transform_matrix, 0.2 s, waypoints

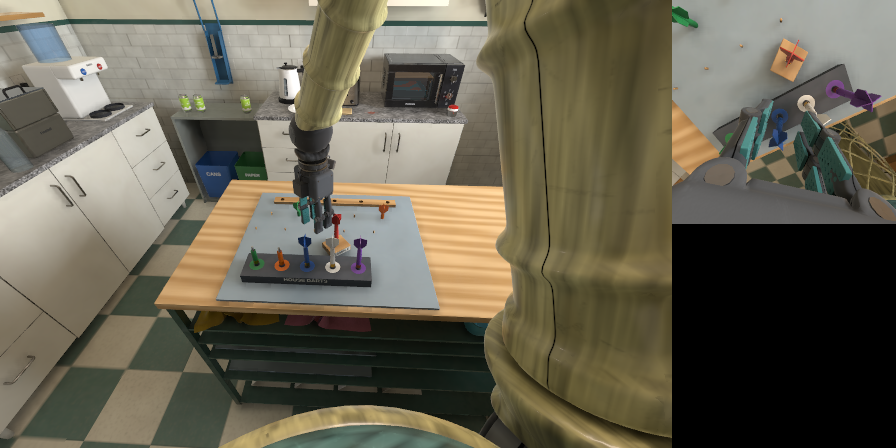R 642 -191 186, -1 0 -100, -94 -34 1, 40. Base. Head -23 41. Camera 127 -31 636, 70 -29 -66, -38 -92 0
matrix: 0.345 -0.939 -0.006 0.642 -0.939 -0.345 0.001 -0.191 -0.003 0.005 -1.000 0.186; gripper: 0.040
base: 0.000 0.000 0.000
head: -0.393 0.716

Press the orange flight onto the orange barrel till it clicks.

matrix: 0.331 -0.944 -0.005 0.688 -0.944 -0.331 0.002 -0.298 -0.003 0.004 -1.000 0.172
